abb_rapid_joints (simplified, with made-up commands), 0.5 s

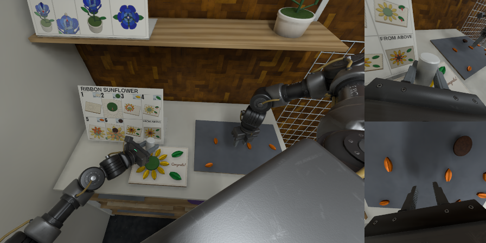R joints 73 70 -118 104 -48 -15 -45, 347 -497 69, 0 0 -100, -28 -96 0, 38. L joints 34 13 -66 80 -20 -10 36, 526 -110 116, 34 -84 -42, -93 -38 0, 36. Torso joints 866. Base. Head -29 51. Camera 116 -38 775, 55 -31 -78, -49 -87 0
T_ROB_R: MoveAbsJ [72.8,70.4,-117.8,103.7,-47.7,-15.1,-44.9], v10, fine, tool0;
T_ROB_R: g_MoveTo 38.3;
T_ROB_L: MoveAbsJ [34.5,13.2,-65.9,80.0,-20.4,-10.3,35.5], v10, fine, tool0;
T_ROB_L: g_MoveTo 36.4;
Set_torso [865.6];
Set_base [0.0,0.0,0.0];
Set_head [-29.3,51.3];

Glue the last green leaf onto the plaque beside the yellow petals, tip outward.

T_ROB_R: MoveAbsJ [72.0,74.5,-120.5,93.9,-42.7,-7.9,-46.5], v200, fine, tool0;
T_ROB_L: MoveAbsJ [34.9,12.1,-66.0,78.2,-20.3,-9.9,35.3], v20, fine, tool0;
T_ROB_L: g_MoveTo 27.0;
Set_base [0.0,-0.1,0.0];
Set_head [-29.2,51.3];
